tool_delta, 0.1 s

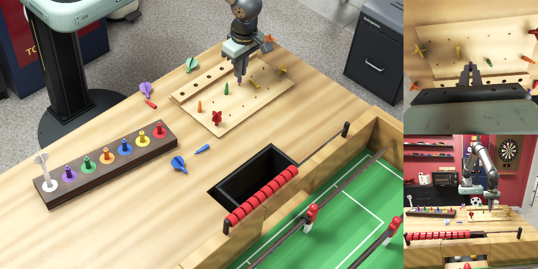R 121 1068 1146, 0 100 0, -73 0 -68, 7. Base. Camera 1130, 1 76 65, 100 -1 0

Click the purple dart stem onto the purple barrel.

R500502476500500500494 B500500500
